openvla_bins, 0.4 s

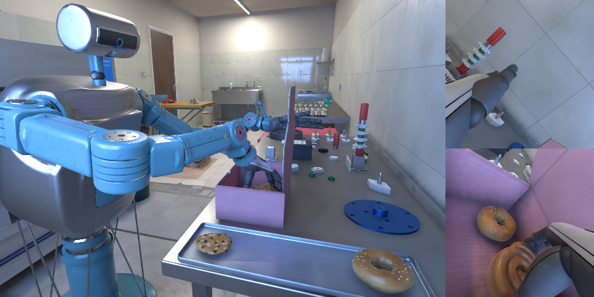R 110 137 755, 4 96 26, 89 -15 44, 96, tips 15 -12 123, 21 103 125, 4 99 126. L 287 -85 948, 31 22 -92, -95 3 -31, 30, tips 56 -104 74, 27 -144 97, 4 -153 102. Base. Camera 380, -2 -97 -26

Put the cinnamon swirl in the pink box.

128 152 134 128 127 128 219 128 128 128 128 128 128 128 128 128 128 128 128 128 128 128 80 128 128 128 128 128 128 128 128 128 128 128 128
